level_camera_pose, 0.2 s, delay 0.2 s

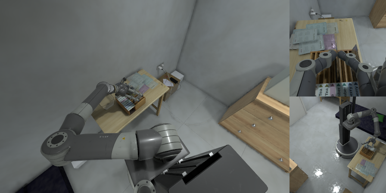R -109 728 593, 60 61 51, 62 5 -78, 1, tips 0 -15 177, 30 120 162, 0 10 180, -30 115 165. Base. Head -28 55. Camera 933, 0 82 57, 100 0 0
R473682398560561551562505422001t500500500i500500500m500500500r500500500 B500500500 E500500

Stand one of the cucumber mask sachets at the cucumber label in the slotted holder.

R472687397560562551562505422000t500504498i500501499m500492497r500505495
